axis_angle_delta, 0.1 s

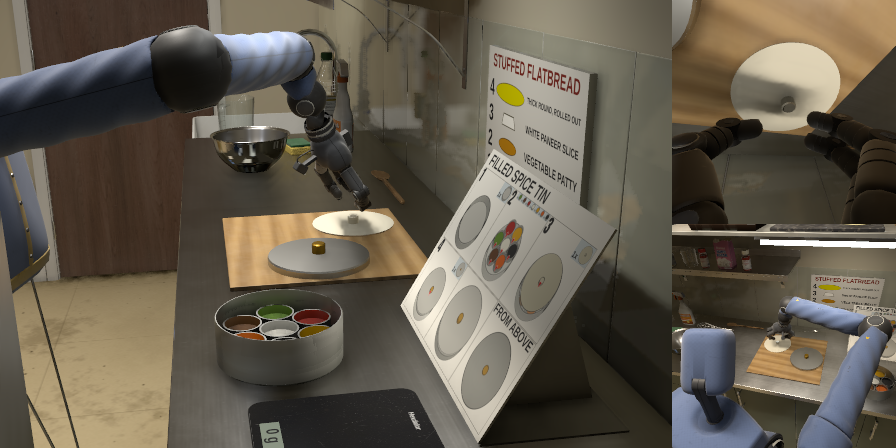R 782 307 71, 29 39 -87, -58 80 17, 52, tips 0 -37 161, 15 36 163, -15 37 163. Base. Camera 983 -1383 560, -13 94 -30, 99 13 -1

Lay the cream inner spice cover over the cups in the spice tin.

position: 0.1 1.8 -1.2; rotation: 0.00 0.01 -1.00 4.5; gripper: 5.2; thumb: 0.0 0.0 0.1; index: 0.0 0.0 0.0; middle: 0.0 0.0 0.0
base: 0.0 0.0 0.0
